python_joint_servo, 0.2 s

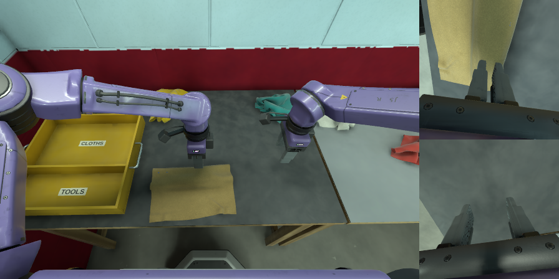R joints 131 50 40 117 85 77 -58, 446 -231 122, 0 1 -100, 100 -3 0, 52. L joints 111 20 60 102 -41 -80 2, 422 35 95, -16 0 -99, 99 1 -16, 12. Torso joints 732. Base. Head 0 54. Camera 123 0 638, 58 0 -81, 0 -100 0
right.servo_j([2.290, 0.877, 0.697, 2.047, 1.488, 1.343, -1.010])
right.gripper.move(0.052)
left.servo_j([1.944, 0.342, 1.039, 1.773, -0.709, -1.393, 0.036])
left.gripper.move(0.012)
torso.move(0.732)
base.move(0.000, 0.000, 0.000)
head.move(0.000, 0.951)

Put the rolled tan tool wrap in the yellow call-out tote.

right.servo_j([2.282, 0.870, 0.705, 2.050, 1.486, 1.338, -0.910])
right.gripper.move(0.055)
left.servo_j([1.953, 0.361, 1.032, 1.796, -0.725, -1.383, 0.037])
left.gripper.move(0.016)
head.move(-0.003, 0.949)
